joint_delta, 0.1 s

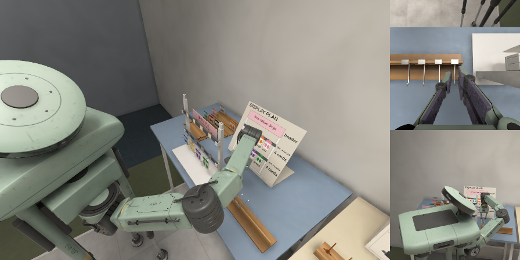R joints -13 111 -96 80 -56 107 -147, 523 393 67, -19 -33 -93, -87 50 0, 14. Torso joints 599. Base. Camera 681 -103 747, -44 67 -60, 86 51 -7

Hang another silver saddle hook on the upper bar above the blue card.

R503487493511489486502500
